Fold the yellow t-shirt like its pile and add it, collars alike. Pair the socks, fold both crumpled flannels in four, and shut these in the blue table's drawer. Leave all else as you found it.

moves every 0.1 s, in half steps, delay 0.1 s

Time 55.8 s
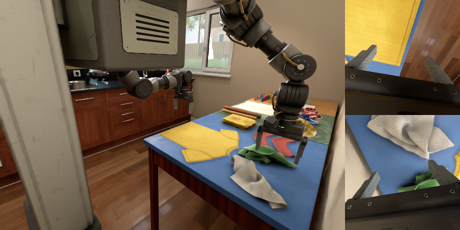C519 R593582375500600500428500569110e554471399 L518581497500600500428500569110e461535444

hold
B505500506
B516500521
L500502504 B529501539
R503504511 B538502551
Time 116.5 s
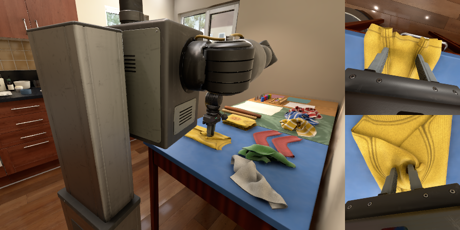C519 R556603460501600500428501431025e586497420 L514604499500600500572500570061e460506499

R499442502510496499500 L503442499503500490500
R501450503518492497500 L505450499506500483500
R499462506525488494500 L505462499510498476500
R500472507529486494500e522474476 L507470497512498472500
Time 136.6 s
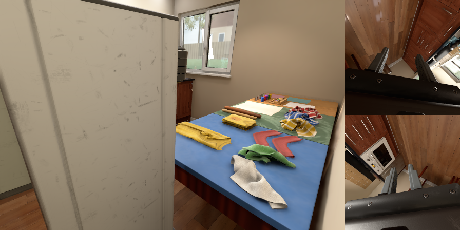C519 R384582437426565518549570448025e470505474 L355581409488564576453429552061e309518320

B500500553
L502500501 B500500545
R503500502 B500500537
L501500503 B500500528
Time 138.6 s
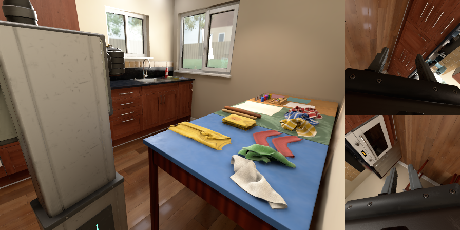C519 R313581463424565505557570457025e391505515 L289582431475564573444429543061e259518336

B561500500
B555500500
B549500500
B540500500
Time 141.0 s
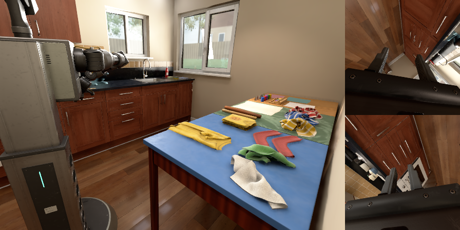C519 R314581569438565545525570433025e408505572 L276581555517564575476429566061e201518491

B568494415
B569494414
B568494416
B569494416
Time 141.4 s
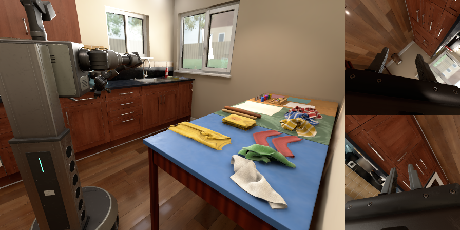C519 R342582601451565559507570429025e433505579 L302582597536564568493429570061e212518553

B569494416
B567494419
L503500499 B566494419
B565494420
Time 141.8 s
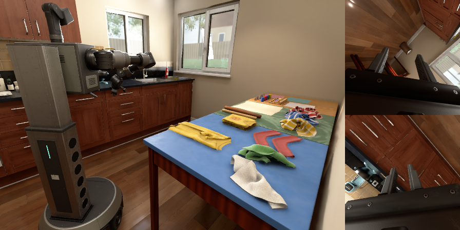C519 R376581624468565569489570429025e459505579 L336581630552564557511429570061e239518611

B562495425
B560495428
B557496431
B554496436
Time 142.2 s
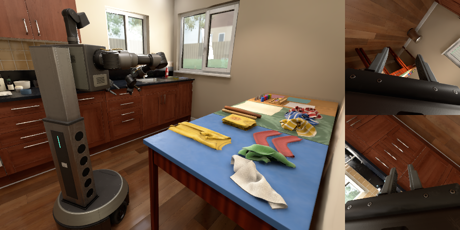C519 R411581637484565575474570434025e481505574 L374582652563564543527429565061e274518655

B550497441
L499498497 B545497446
B541497451
R497498498 L497498498 B537498458
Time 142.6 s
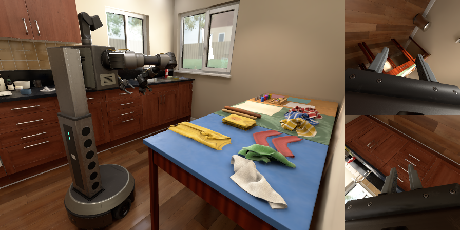C519 R439582641498565576462570439025e498505567 L405582662570564532538429560061e308518683

B532498465
B526499471
B522499477
B517499484
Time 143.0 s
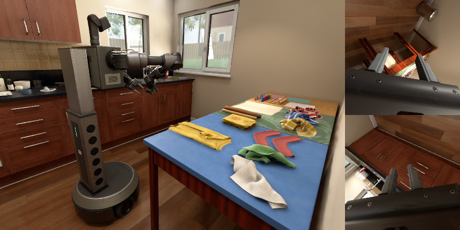C519 R456582641505565576456570444025e507506562 L424582666573564524544429555061e329518696

R497498501 L496498500 B511499489
B505499495
hold
hold
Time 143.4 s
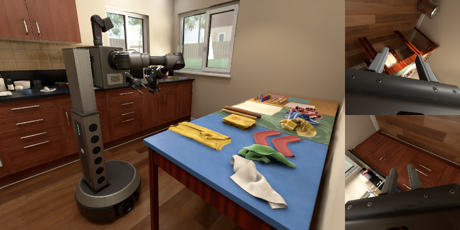C519 R459582642507565576455570444025e509505562 L428582668573564523545429555061e333518699

hold
hold
hold
hold
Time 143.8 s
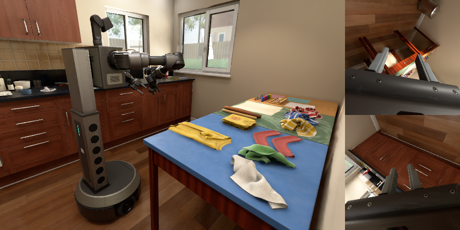C519 R459581642507565576455570445025e508505562 L428582667573564523545429554061e334518699

hold
B500500500
B503500497
B512500489
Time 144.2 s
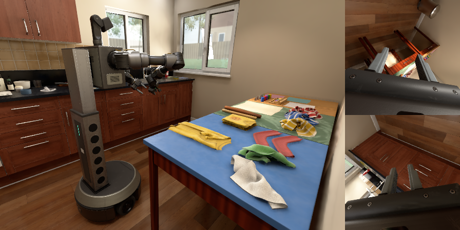C519 R460581641508565576455570445025e509505561 L429581667574564523545429554061e335518700

B524500479
B535499473
B545499467
L505504503 B553499458
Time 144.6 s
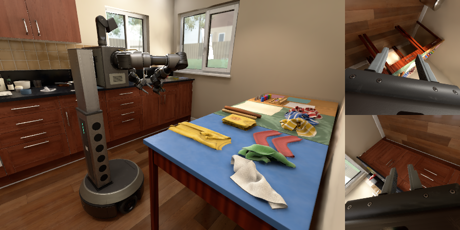C519 R478581641515564575450570450025e519505556 L450581669576564515550429549061e360518712

R503502499 B559499451
L502500497 B564498443
B566498440
B566497439
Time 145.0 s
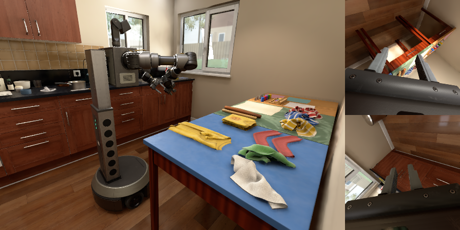C519 R510581639527565571442570459025e536506549 L487582672577564502558429540061e405518728

B564498440
B559498445
R497496498 B552498450
B543499457
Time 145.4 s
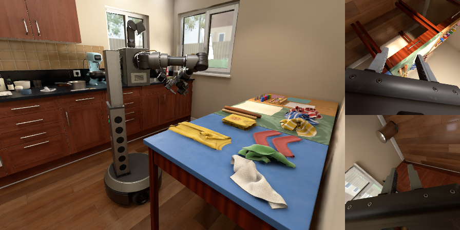C519 R540582632538565566436570469025e551506538 L523582668576564490564429530061e451518737

L497496498 B533500468
R496496500 B521500479
B509500488
R492496502 L492496502 B502500492
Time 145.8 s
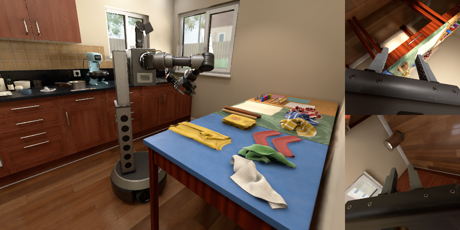C519 R552582627542565563434570473025e556505533 L537582665575564485566429526061e469518738

B499500488
B499500478
R504502498 L504502498 B500500470
L505502496 B500500461
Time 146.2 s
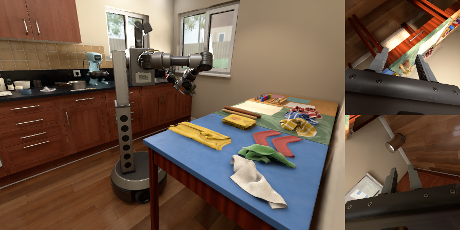C519 R553581620546565561433570477025e552506527 L539581659574564481567429523061e477518736

R502500497 B500500454
B500500448
B500500442
B499500435
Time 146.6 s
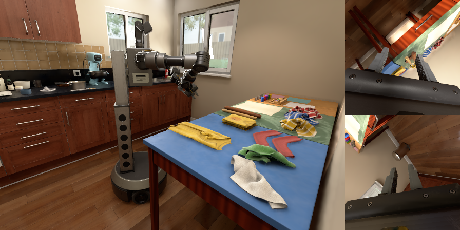C519 R555581600555565553430570487025e540506507 L548581640571564470569429512061e497518725

R501500498 L501500498 B500500429
R499500497 B500500425
L499498497 B500500421
B500500419
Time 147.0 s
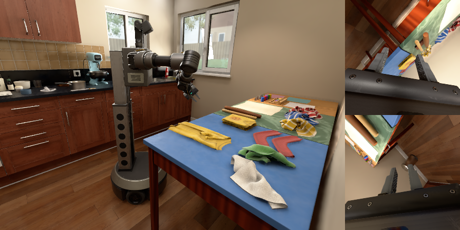C519 R553582570565565540429570503025e518506483 L554582611562564455570429497061e523518706

B500500417
L498500499 B499500417
B499500417
B500500416
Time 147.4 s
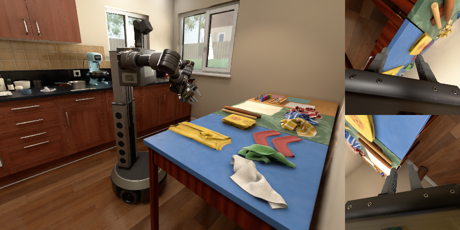C519 R542581539573565523431570520025e487506463 L554581578550564441568429480061e547518677

B500500417
B500500421
B500500425
B500500429
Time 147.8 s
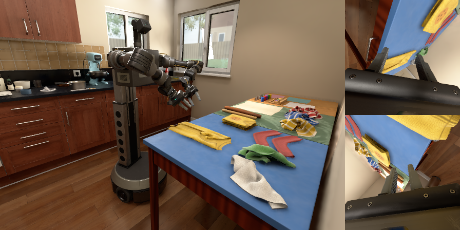C519 R525582512576565505438570536025e454506451 L545582546534564431561429464061e563518644

B500500435
B500500440
B500500446
L501500503 B500500454
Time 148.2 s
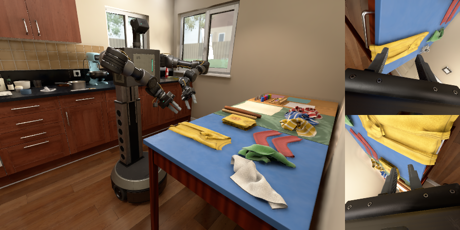C519 R508581494576565491446570546025e427506447 L534581525521564426553429454061e569518618

B500500461
B500500469
B499500478
R503500502 L502500501 B499500487
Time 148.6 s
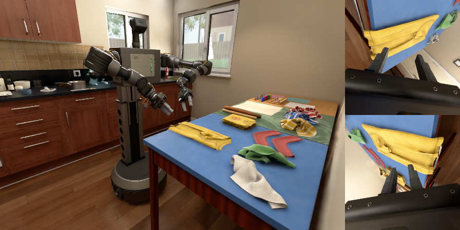C519 R498581486575565484450570551025e412506447 L527582514514564424549429449061e570518604

L502500504
hold
hold
hold
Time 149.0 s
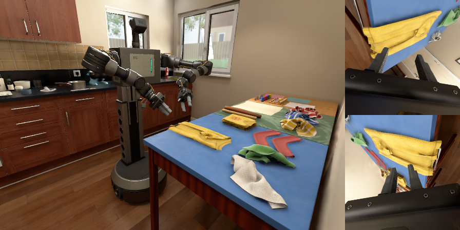C519 R497581486574565483451570552025e412506448 L526582514513564424548429448061e571518603

hold
hold
Le498528511
Le495556520
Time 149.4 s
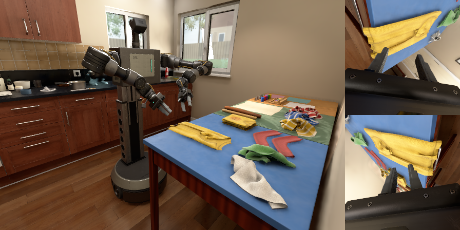C519 R497581486575565483451570552025e412506448 L526581514513564424548429448061e571520604

Le493568524
Le489566522
Le487566518
Le482570517
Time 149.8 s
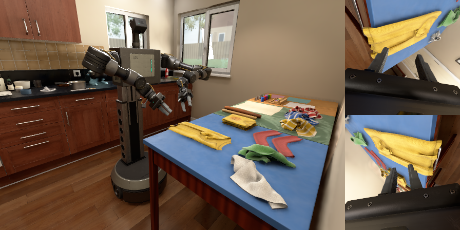C519 R497581486574565483451570552025e412506448 L527582514513564424548429448061e569533608

Le478568513
Le476564509
R498502503498500499540 L496502502498500499514e475560511
R493504512496500495540 L486504508496500495500e477554514
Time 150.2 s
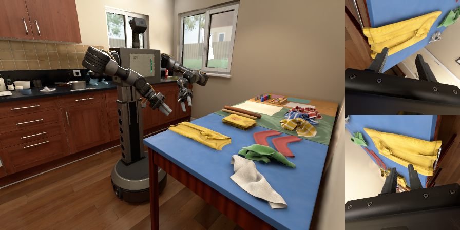C519 R497582486575564483451570551029e412506448 L526582514513564424548429448061e564546611

R488508523494500491540 L477508514491500492500e477548523
R487510529490500489532 L472510516489500491500e473560537
R486512531488498488500 L471510517487500490500
R488510532488498488500 L472510516487500490500
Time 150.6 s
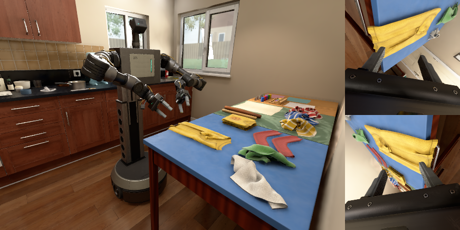C519 R495583491578559480455576547076e408518448 L522583517516558420544423453075e559557617

R491508534491498488500 L465508512487500490500
R492506525490500489500 L473506509489500491500e368640579
R491508515490500489500 L483506513489498491500e347634571
R491510511490500489500 L490506513490498489500e341612558
